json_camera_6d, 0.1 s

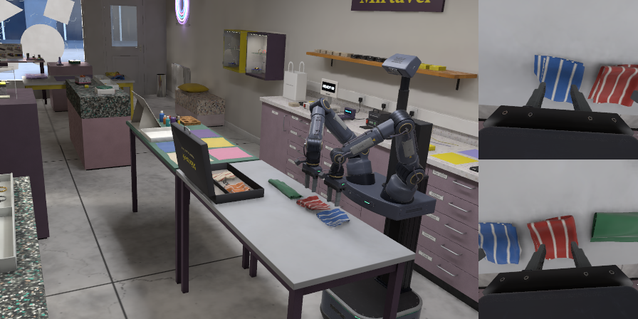R 362 144 2339, -3 95 30, -44 -28 85, 50. L 443 199 2175, -4 95 30, -43 -29 85, 50. Base. Camera 1774, 4 -95 -30
{"right": {"position": [0.362, 0.144, 2.339], "rotation": [-0.899, 0.102, -0.425, -0.436, -0.285, 0.854], "gripper": 0.050}, "left": {"position": [0.443, 0.199, 2.175], "rotation": [-0.901, 0.094, -0.424, -0.433, -0.287, 0.855], "gripper": 0.050}, "base": [0.000, 0.000, 0.000]}

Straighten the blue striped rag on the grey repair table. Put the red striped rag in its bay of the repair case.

{"right": {"position": [0.363, 0.149, 2.343], "rotation": [-0.895, 0.105, -0.432, -0.444, -0.284, 0.850], "gripper": 0.042}, "left": {"position": [0.444, 0.203, 2.181], "rotation": [-0.904, 0.093, -0.417, -0.425, -0.288, 0.858], "gripper": 0.042}, "base": [0.000, 0.000, 0.000]}
